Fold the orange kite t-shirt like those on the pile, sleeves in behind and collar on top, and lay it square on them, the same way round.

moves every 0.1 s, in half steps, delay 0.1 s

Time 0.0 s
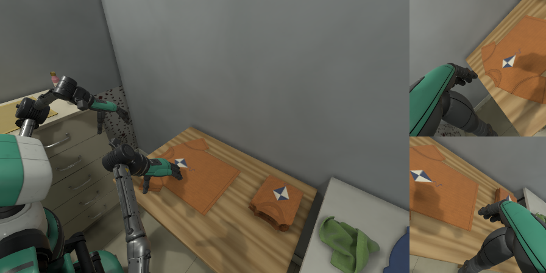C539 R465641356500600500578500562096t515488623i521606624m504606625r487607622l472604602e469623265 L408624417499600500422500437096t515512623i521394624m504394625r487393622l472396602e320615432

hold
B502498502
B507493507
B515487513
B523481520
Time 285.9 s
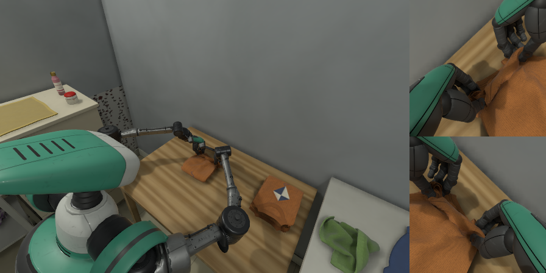C539 R523700434485599504533502595000t518544621i519561626m504558625r488553622l472555610e524655324 L499700453507599486414499449001t517457622i517440626m504442625r487447622l472446610e391651432

hold
Rr500499500
Rt500527485m500490496
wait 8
R497496496500500500500 L498494499
R496488495502500501500 L497486498501500498500e494488503
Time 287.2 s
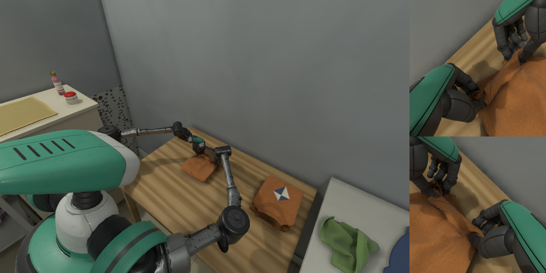C539 R523700433485599504533502594000t520544622i526560626m504557625r488552622l472554610e524655324 L499700453507599486414499449001t517457622i517440626m504442625r487447622l472446610e391651432

R496482495503500499500 L497480498
R497478496l500499500 L497476496t503473485r500501500
R497478496503500499500m501491496 L497476496501500498500
R497478496 L497478496
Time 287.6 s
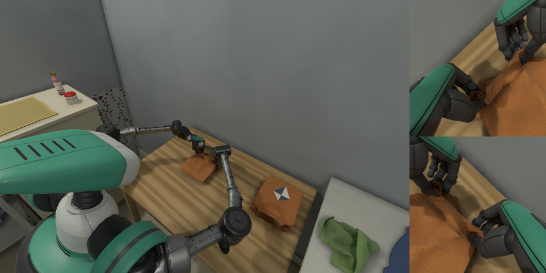C539 R523696433485599505533500594000t521544622i526560626m504556625r488552622l472554610e525654322 L498696453508599487414500449001t517457622i517440626m504442625r487447622l472446610e389649432

R497480496t499528485 L497478496501500498500
R495478497503500499500 L497478496502500497500
R496478495i494478491r500499500 L495478497
R497478496503500499500 L496478495501500498500
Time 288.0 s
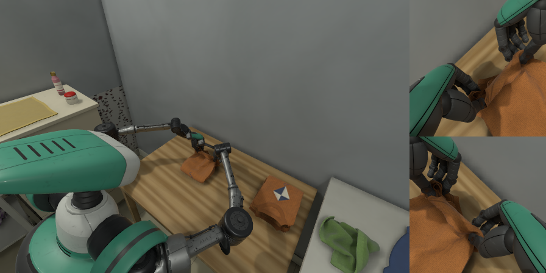C539 R522692432486599507533498594000t521544622i526560626m504556625r488552622l472553610e526652321 L498692452510599488414502449001t517457622i517440626m504442625r487448622l472446610e387647433

R497480496 L497478496
R497482496i494477490m501490495 L497480496501500498500
R498488499l500499500 L499486497
hold
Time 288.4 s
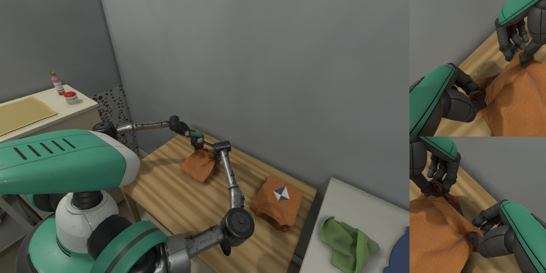C539 R522688431486599508533497594000t521544622i526560626m504556625r488551622l472553610e526651321 L497688452511599488414503449001t517457622i517440626m504442625r487448622l472446610e387646433

hold
hold
R501498498501500498500
R499496497 L498498499
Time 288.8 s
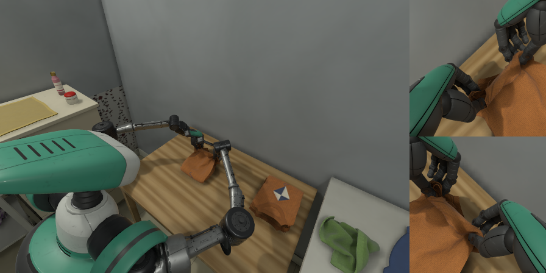C539 R522687432486599508533497594000t521544622i526560626m505556625r488551622l473552610e526651321 L497687452511599488414504449001t517457622i517440626m504442625r487448622l472446610e387646433

R496488495503500499500 L495488497501500498500
R493478492505500498500 L492478493503500495500
R492472489505500498500 L491472491504500493500
R491472488505500498500 L491472488503500495500
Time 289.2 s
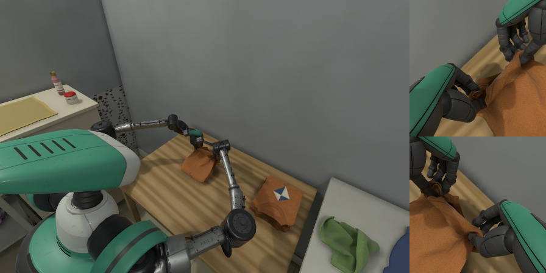C539 R521684430488599511533494594000t521544622i526560626m505556625r488551622l473552610e527650318 L496684450514599490414507449001t517457622i517440626m504442625r487448622l472446610e384645434

R491474488505498498500 L491474488503500495500
R491476488505500498500 L489476487503500495500e480488503
R491478488505500498500 L487476486503500495500
R487478486506500497500e509490480 L487476486503500495500
